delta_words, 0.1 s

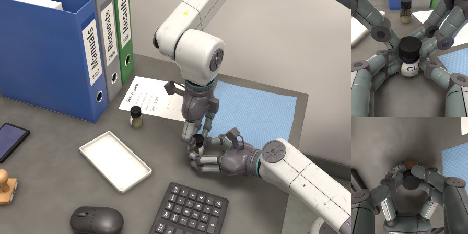R 59 681 641, 1 100 0, 50 0 87, 14, tips 0 -16 144, 12 11 145, -12 18 146. L 66 717 640, -75 35 56, 60 0 80, 22, tips 0 20 145, 12 -18 146, -12 -21 146. Camera 740, 1 69 72, 100 -2 0

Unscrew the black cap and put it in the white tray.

R left 1 up 1 near 3 ccw 26 close 14t500526486i500483493m500476490 L right 1 tipaway 0 close 15t500471485i500521491m500525491
